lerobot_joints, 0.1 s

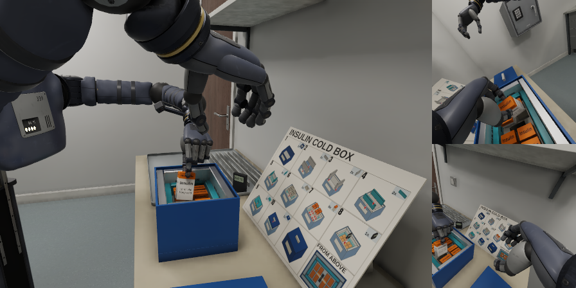R joints 94 35 -44 34 100 -89 -29, 685 -310 370, -5 47 -88, 78 57 26, 44, tips 15 17 124, 21 76 125, 4 76 125, -13 76 121, -27 79 109. L joints 87 29 -89 86 112 -41 -20, 567 -39 175, -6 -30 -95, -37 89 -26, 10, tips 17 -30 124, 15 -65 125, 6 -45 63, -10 -43 56, -22 -42 51. Torso joints 709. Base. Camera 723 -671 435, -12 95 -27, 99 13 2
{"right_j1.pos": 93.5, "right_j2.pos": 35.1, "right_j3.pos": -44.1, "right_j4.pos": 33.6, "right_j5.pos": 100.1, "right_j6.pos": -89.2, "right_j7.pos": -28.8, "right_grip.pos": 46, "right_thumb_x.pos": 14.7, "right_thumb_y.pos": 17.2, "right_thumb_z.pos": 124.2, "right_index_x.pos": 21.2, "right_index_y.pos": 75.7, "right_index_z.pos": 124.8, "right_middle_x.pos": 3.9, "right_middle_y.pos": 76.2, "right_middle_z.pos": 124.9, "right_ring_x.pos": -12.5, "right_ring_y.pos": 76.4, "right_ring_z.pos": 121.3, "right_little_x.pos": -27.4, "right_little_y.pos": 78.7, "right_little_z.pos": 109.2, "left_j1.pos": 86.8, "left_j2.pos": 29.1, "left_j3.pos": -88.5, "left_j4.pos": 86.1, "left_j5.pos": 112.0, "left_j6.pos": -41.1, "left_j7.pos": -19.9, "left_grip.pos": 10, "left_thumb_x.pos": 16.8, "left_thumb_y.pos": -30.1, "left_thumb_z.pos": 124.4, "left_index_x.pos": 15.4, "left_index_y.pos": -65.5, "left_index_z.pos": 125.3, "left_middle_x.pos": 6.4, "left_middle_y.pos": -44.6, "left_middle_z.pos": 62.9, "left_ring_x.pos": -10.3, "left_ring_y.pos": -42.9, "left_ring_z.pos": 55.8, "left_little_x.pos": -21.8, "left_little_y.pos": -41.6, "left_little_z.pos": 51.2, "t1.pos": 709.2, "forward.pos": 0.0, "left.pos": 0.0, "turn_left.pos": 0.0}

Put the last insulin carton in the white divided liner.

{"right_j1.pos": 93.5, "right_j2.pos": 35.1, "right_j3.pos": -44.1, "right_j4.pos": 33.6, "right_j5.pos": 100.1, "right_j6.pos": -89.3, "right_j7.pos": -28.8, "right_grip.pos": 45, "right_thumb_x.pos": 14.7, "right_thumb_y.pos": 17.6, "right_thumb_z.pos": 123.6, "right_index_x.pos": 21.2, "right_index_y.pos": 75.7, "right_index_z.pos": 124.8, "right_middle_x.pos": 4.0, "right_middle_y.pos": 75.6, "right_middle_z.pos": 124.9, "right_ring_x.pos": -12.5, "right_ring_y.pos": 76.7, "right_ring_z.pos": 121.2, "right_little_x.pos": -27.3, "right_little_y.pos": 79.0, "right_little_z.pos": 109.2, "left_j1.pos": 83.9, "left_j2.pos": 29.0, "left_j3.pos": -88.2, "left_j4.pos": 85.8, "left_j5.pos": 111.6, "left_j6.pos": -39.5, "left_j7.pos": -21.5, "left_grip.pos": 0, "left_thumb_x.pos": 16.8, "left_thumb_y.pos": -41.0, "left_thumb_z.pos": 121.4, "left_index_x.pos": 16.3, "left_index_y.pos": -55.4, "left_index_z.pos": 122.1, "left_middle_x.pos": 6.4, "left_middle_y.pos": -44.6, "left_middle_z.pos": 62.8, "left_ring_x.pos": -10.6, "left_ring_y.pos": -42.4, "left_ring_z.pos": 56.0, "left_little_x.pos": -21.1, "left_little_y.pos": -40.8, "left_little_z.pos": 52.0, "t1.pos": 709.2, "forward.pos": -0.1, "left.pos": 0.0, "turn_left.pos": 0.0}
